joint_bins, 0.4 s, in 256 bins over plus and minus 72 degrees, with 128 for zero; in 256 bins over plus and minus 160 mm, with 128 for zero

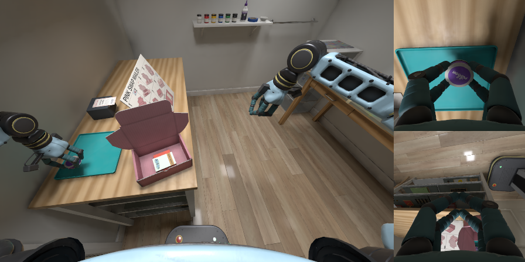R joints 96 57 -85 96 99 -86 -141, 522 -235 201, 14 21 -97, -99 0 -14, 0, tips 19 -7 130, 19 6 131, -19 6 130, -19 -7 130. L joints 45 96 -58 102 92 -77 -78, 375 502 66, 0 0 -100, -8 100 0, 31, tips 19 23 130, 19 -24 131, -19 -24 131, -19 24 131. Torso joints 714. Base. Head 0 50. Camera 130 1 550, 64 0 -77, 0 -100 0

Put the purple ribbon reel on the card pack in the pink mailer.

128 128 128 128 128 128 128 0 128 128 128 128 128 128 128 128 128 128 128 128 132 137 135 161 131 121 165 36 128 128 128 128 128 128 128 128 128 128 128 128 128 128 128 128 128 128
